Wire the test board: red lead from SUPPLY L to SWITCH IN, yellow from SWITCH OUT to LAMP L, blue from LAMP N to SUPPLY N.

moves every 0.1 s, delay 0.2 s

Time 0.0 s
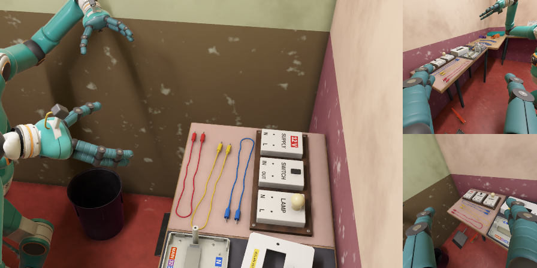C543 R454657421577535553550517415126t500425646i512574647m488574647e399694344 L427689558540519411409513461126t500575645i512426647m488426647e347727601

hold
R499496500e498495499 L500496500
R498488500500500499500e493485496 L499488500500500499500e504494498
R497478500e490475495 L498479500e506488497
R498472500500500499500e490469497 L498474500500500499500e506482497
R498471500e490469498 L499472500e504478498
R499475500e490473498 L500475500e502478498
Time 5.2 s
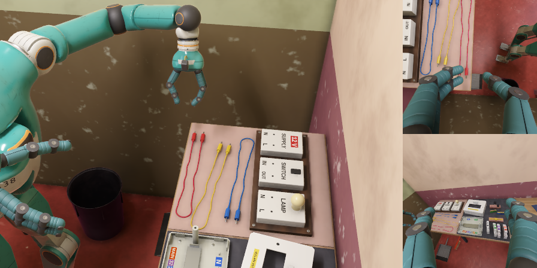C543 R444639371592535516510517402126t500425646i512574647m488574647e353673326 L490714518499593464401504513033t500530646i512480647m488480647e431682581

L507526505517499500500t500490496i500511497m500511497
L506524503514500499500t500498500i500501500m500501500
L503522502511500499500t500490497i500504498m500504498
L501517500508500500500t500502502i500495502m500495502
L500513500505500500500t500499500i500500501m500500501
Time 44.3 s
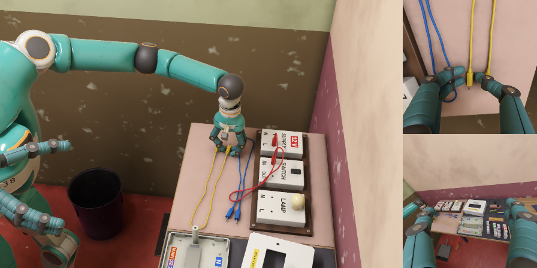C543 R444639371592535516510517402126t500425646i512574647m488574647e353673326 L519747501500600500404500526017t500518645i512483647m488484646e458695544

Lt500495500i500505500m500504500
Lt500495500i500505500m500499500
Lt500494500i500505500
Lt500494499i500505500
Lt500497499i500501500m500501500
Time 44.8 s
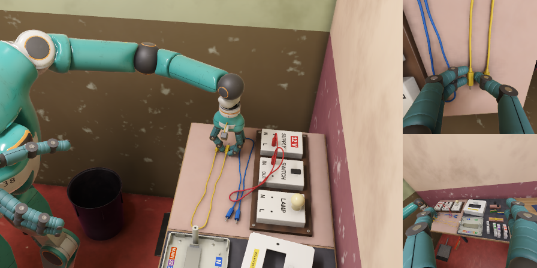C543 R443639371592535516510517402126t500425646i512574647m488574647e353673326 L519747501499600500404499526010t500515646i512490647m488488646e458695544

Lt500492497i500504498m500505499
Lt500487494i500508496m500509497
Lt500484493i500510495m500510496
hold
L501501500
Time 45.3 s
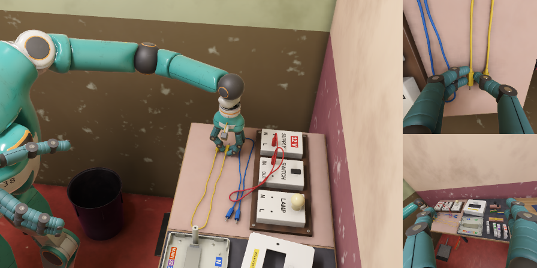C543 R444639371592535516510517402126t500425646i512574647m488574647e353673326 L519747501499600500404499526006t500514645i512492646m488489646e458695544

L501497500500499499500
L501491499498498498500
L501485498496498498500i500510496
L501483497493496496500
L501484496490493495500
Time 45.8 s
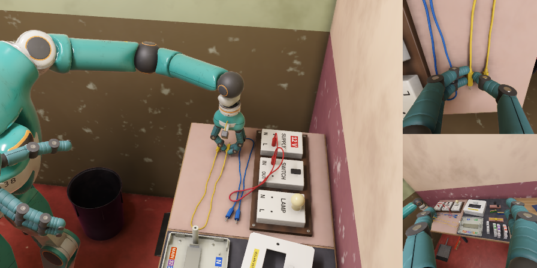C543 R444639371592535516510517402126t500425646i512574647m488574647e353673326 L520744501501600498403502525005t500512645i512492646m488489646e458694545

L501487494487492494500
L502488493486491493500
L502488493485490493500
L502488494485490493500
L502489493485491493500
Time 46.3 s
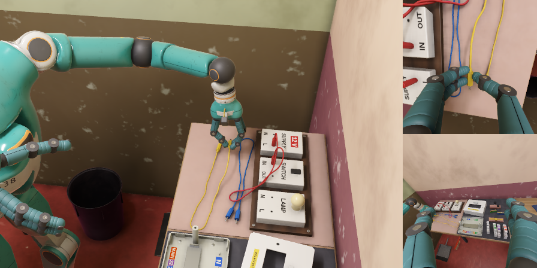C543 R444639371592535516510517402126t500425646i512574647m488574647e353673326 L521736497514597479402516509005t500512645i512491646m488489646e454695553

L501489493486491493500
L501488493486491493500
L502488493485491492500
L502489493485490492500
L502490493485490493500
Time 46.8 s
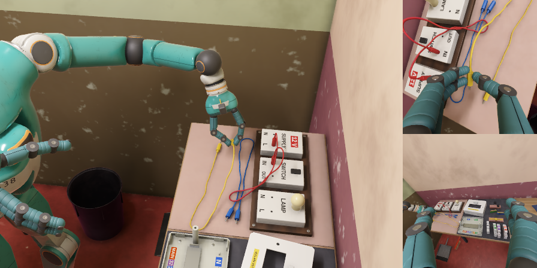C543 R444639371592535516510517402126t500425646i512574647m488574647e353673326 L522730493532585458405529486005t500512645i512491646m488489646e447699561

L503492492485491493500
L504495491486491493500
L505499490486490493500
L506502489485490493500
L507505489485490493500e485526494
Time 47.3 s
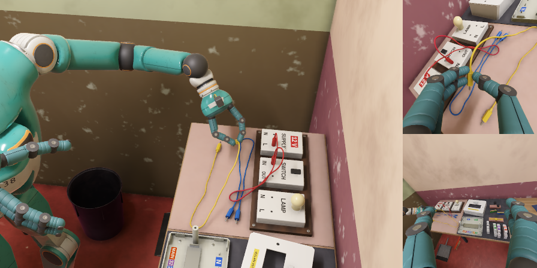C543 R444639371592535516510517402126t500425646i512574647m488574647e353673326 L524725489551566445414534462005t500512645i512491646m488489646e439707566

L507506489486490493500
L507507488486490493500
L508507488486489493500
L508507489486489493500
L508506489486490493500
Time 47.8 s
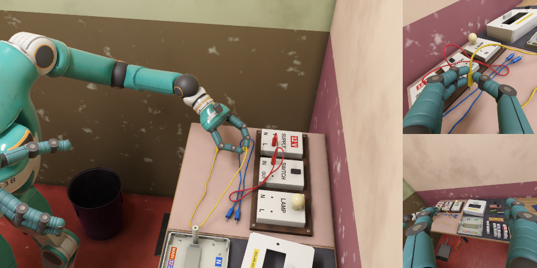C543 R444639371592535516510517402126t500425646i512574647m488574647e353673326 L528727482569543441428530438005t500512645i512491646m488489646e431721561

L508506488485490493500
L509506488486490493500
L510506489487490494500
L512505490489490495500
L515504490491491496500
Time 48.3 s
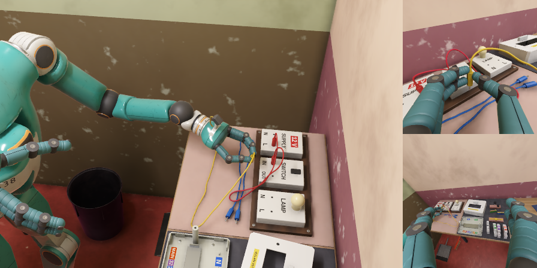C543 R444639371592535516510517402126t500425646i512574647m488574647e353673326 L533730476583518447444520419005t500512645i512491646m488489646e422738544

L518503491493492496500
L519503491494493496500
L518503492495494497500
L515502493496495498500
L512501495497495499500
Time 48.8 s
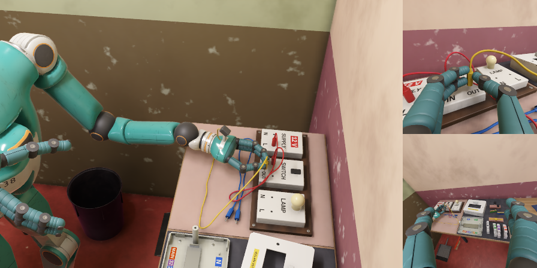C543 R444639371592535516510517402126t500425646i512574647m488574647e353673326 L542732471591504458458511410005t500512645i512491646m488489646e420745524

L508501497498497499500
L504500498
L501500500499499500500
L500500500
hold
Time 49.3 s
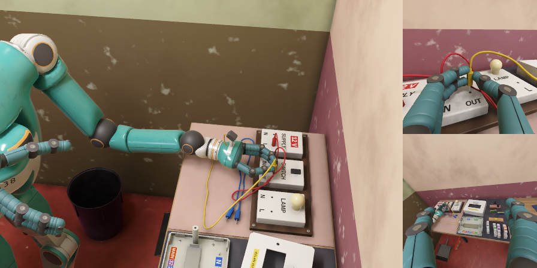C543 R444639371592535516510517402126t500425646i512574647m488574647e353673326 L547732469593501463463508407005t500512645i512491646m488489646e422744515

hold
L499501501498500501500
L498502502495500502500
L499503501
L501503500
L502503499
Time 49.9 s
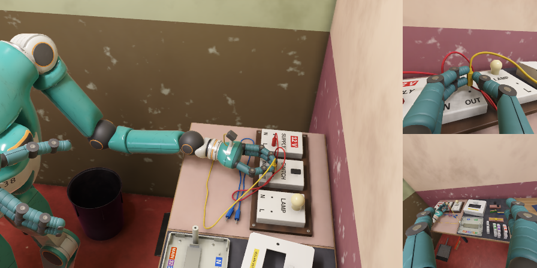C543 R444639371592535516510517402126t500425646i512574647m488574647e353673326 L547732470593501464464503407005t500512645i512491646m488489646e422744514

L502503499
L501503500
L500503500
L500503500
L500503500
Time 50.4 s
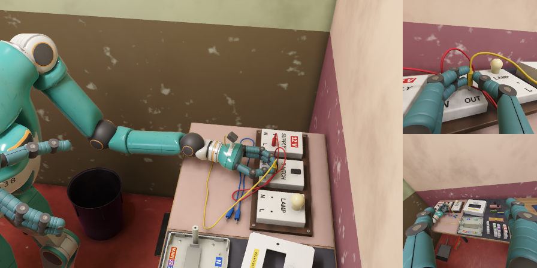C543 R444639371592535516510517402126t500425646i512574647m488574647e353673326 L547734469593501464464502407005t500512645i512491646m488489646e422744514

L500503500
hold
hold
L500499500
L500496500
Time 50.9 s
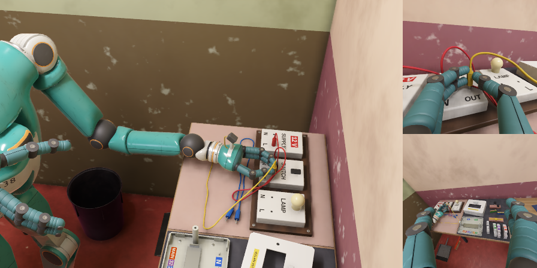C543 R444639371592535516510517402126t500425646i512574647m488574647e353673326 L547735469593501464464502407005t500512645i512491646m488489646e422744514

L500495500t500489495i500509496m500507497
L501495500
L502498499t500488495m500508497
L503500498
L503500497
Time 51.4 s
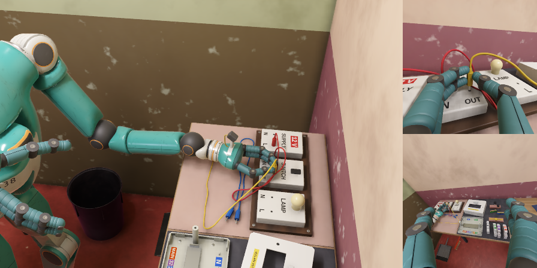C543 R444639371592535516510517402126t500425646i512574647m488574647e353673326 L547733469593501464464502407005t500512645i512491646m488489646e422744513

L503501497
L503501497
L503500497
L501499499
L499498501
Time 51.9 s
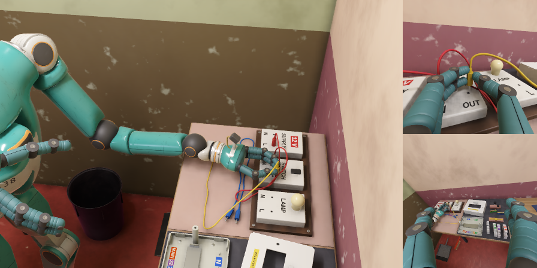C543 R444639371592535516510517402126t500425646i512574647m488574647e353673326 L549734468593501464464502407005t500512645i512491646m488489646e424743512

L497498503
L495497504
L495498505
L496499504
hold
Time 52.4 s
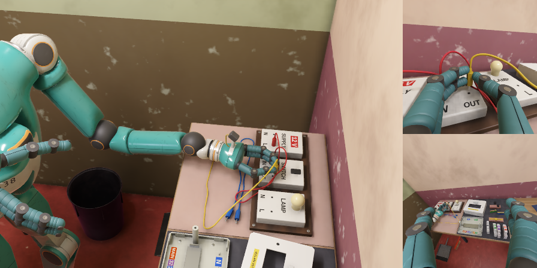C543 R444639371592535516510517402126t500425646i512574647m488574647e353673326 L548732469593501464464502407005t500512645i512491646m488489646e423744513

hold
hold
L498500501501500499500
L496501502502500499500
L497502502
L499502500
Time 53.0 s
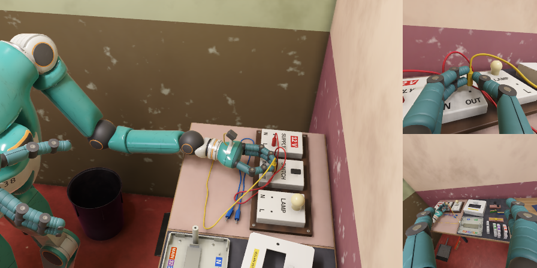C543 R444639371592535516510517402126t500425646i512574647m488574647e353673326 L547732470593501464464503407005t500512645i512491646m488489646e422744514

L501502499
L502503499
L502503500
L501503500
L500504500
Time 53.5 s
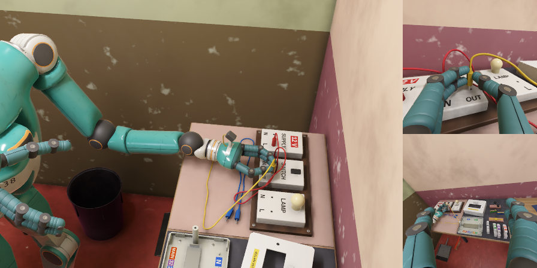C543 R444639371592535516510517402126t500425646i512574647m488574647e353673326 L546733470593501464464504407005t500512645i512491646m488489646e421745514

L499505500t500491496i500507497m500506498
Lt500490496i500508497m500507498
L500505500t500488495i500509496m500508497
Lt500487494i500510495m500510496
hold
